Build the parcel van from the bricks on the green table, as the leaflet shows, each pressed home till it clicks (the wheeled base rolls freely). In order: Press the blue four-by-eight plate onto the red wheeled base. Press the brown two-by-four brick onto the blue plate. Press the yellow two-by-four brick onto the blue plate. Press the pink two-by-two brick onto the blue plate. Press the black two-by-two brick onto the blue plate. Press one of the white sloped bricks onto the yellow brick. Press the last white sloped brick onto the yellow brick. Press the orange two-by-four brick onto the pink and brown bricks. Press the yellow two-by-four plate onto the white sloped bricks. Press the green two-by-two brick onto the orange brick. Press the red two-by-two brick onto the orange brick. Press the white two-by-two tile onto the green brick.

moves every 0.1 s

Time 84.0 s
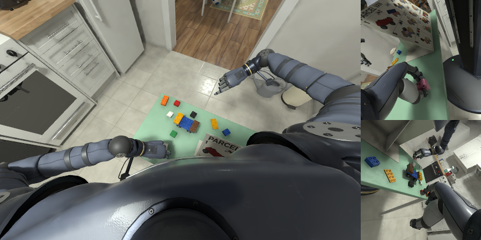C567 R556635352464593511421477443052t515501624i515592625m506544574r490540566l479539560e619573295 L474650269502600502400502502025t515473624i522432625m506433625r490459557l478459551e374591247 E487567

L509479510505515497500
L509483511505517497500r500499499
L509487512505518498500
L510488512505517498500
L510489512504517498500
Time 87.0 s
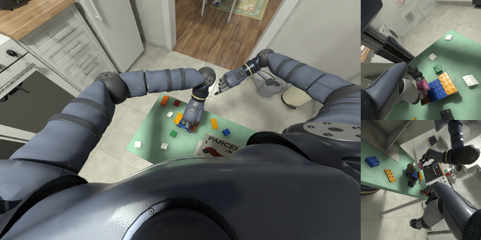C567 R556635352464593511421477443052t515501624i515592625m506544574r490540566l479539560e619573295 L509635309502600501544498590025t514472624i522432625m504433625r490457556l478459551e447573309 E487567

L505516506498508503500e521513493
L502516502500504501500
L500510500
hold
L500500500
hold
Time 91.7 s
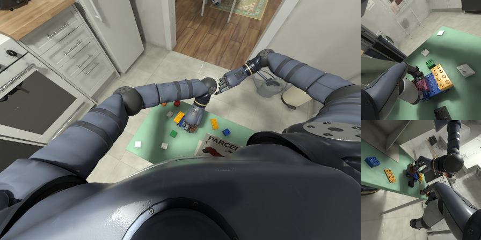C567 R556635352464593511421477443052t515501624i515592625m506544574r490540566l479539560e619573295 L510648310498600500551500586025t513473624i525434625m506432625r490457556l478459551e456583304 E487567

hold
hold
hold
Lt506463484i497519494m499519492
Lt502484495i498508498m500508497
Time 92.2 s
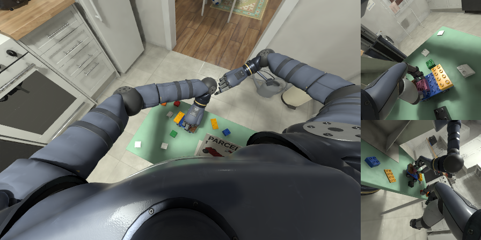C567 R556635352464593511421477443052t515501624i515592625m506544574r490540566l479539560e619573295 L510648310498600500551501586025t513473624i525434625m506432625r490457556l478459551e456583304 E487567

Lt500501500i500499500m500499500
Lt500502500i500498500m500498500
Lt500503500i501497500m500497500
Lt500503500i500497500m500497500
Lt501509500i500492500m500492500r500502503l500501503
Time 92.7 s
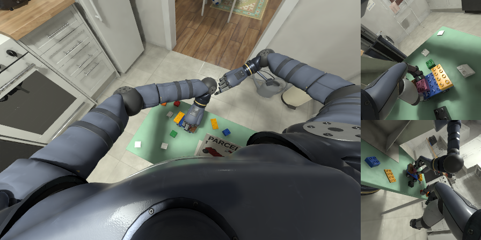C567 R556635352464593511421477443052t515501624i515592625m506544574r490540566l479539560e619573295 L510648310498600500551501586034t513477624i525429625m507428625r490457556l478459551e456583303 E487567

Lt502507500i499494500m500495500r500503504
Lt502504500m500498500r500502507l501502506
Ll500501504
Lr500500504l500500502
L500493500t500499501r500500502l500500502
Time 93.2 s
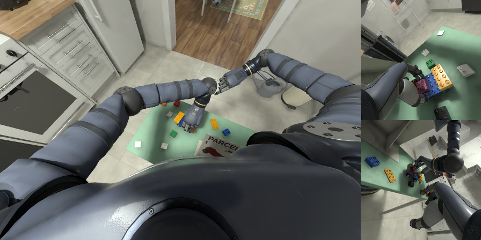C567 R556635352464593511421477443052t515501624i515592625m506544574r490540566l479539560e619573295 L510648310498600500551501586044t515483624i524424625m507424625r490460564l478460557e456583303 E487567

L499485500t500501501i500499500m500498500r500500502l501501502
L499476501501497499500r500500502l501501503
L500468502503494498500
L501468503504490496500e483483510
L501474504505486494500e479482510
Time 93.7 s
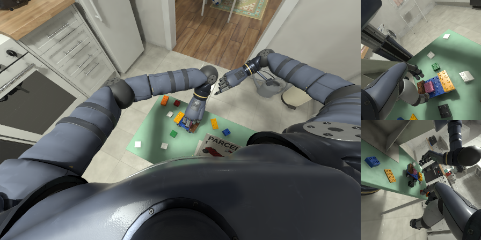C567 R556635352464593511421477443052t515501624i515592625m506544574r490540566l479539560e619573295 L510635311502600504543496590046t515484625i524423625m507422625r490460566l479461560e451578307 E487567

L502480505505484494500e479487507
L502484506504483494500
L502488506503483494500
L502490506503483494500e482496501
L503493506502483495500e483491502
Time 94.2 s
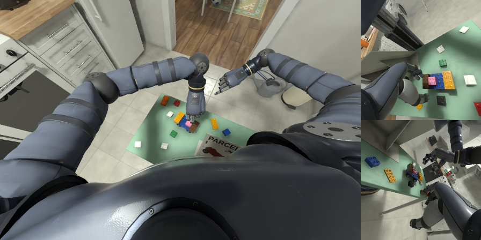C567 R556635352464593511421477443052t515501624i515592625m506544574r490540566l479539560e619573295 L512626315510598514509485598046t515484625i524423625m507422625r490460566l479461560e440574309 E487567

L503495506501482495500e484493501
L503498506499482495500
L503499507499482495500
L502502507499483496500
L503503507498483496500
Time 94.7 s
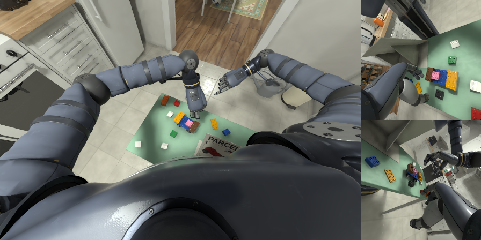C567 R556635352464593511421477443052t515501624i515592625m506544574r490540566l479539560e619573295 L514626319513598517475487596046t515484625i524423625m507422625r490460566l479461560e433574308 E487567

L503505507497482497500
L503508507496482498500
L503510507496482498500
L504511508496482499500
L503514508495483500500e498507497
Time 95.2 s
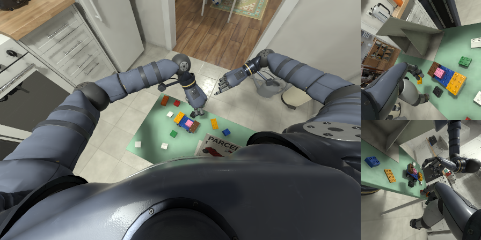C567 R556635352464593511421477443052t515501624i515592625m506544574r490540566l479539560e619573295 L516631323510599513444495582046t515484625i524423625m507422625r490460566l479461560e430580306 E487567

L503516507494483501500
L503519507494483502500
L504521507494483503500
L504524506494484503500
L503526505495487504500
